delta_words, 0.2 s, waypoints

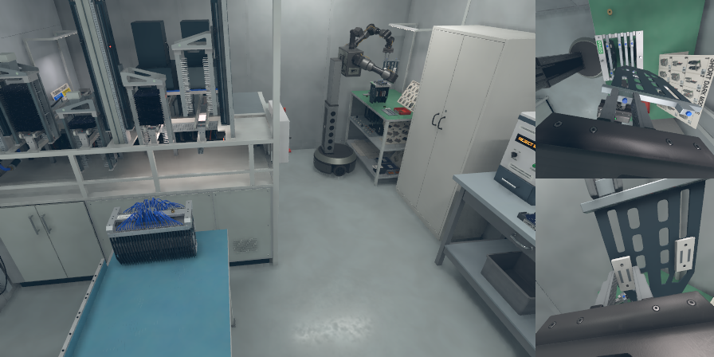R 1378 855 3910, 22 0 98, 98 0 -22, 28. L 1388 727 3945, 0 100 0, 98 0 -21, 23. Base. Camera 1252, 0 51 86, 100 1 0

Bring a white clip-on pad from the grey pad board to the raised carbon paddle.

R right 1 away 7 tipaway 0 close 28 L up 1 tipaway 0 close 23 B500500500
